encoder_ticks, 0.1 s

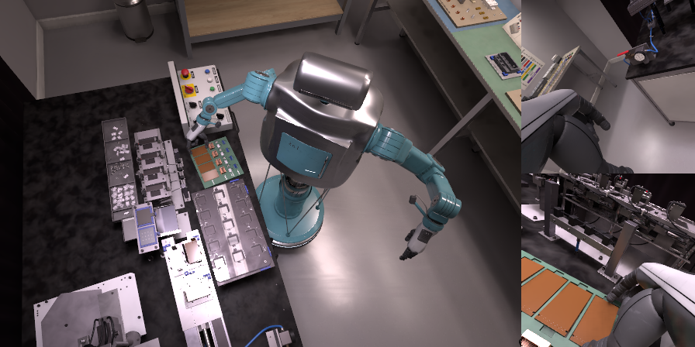R joints -45 5 47 106 71 -41 -18, 144 -481 196, 21 29 -93, 79 -61 -1, 42, tips 15 8 125, 15 87 125, 7 43 74. L joints -30 38 64 138 70 -91 -1, 265 465 464, 0 0 -100, -100 -1 0, 39, tips 15 -10 124, 15 -84 125, 6 -44 74. Torso joints 360. Base. Camera 798 84 1634, -42 -15 -89, -45 89 6
1540,2110,2577,3254,2853,1577,1845,42,15,8,125,15,87,125,7,43,74,1708,2485,2782,3614,2845,1013,2041,39,15,-10,124,15,-84,125,6,-44,74,360,0,0,2048

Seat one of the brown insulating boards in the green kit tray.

1538,2110,2579,3259,2852,1574,1850,45,15,5,124,15,88,125,7,44,74,1708,2484,2782,3614,2845,1013,2041,39,14,-9,124,15,-83,125,6,-44,74,360,0,0,2048
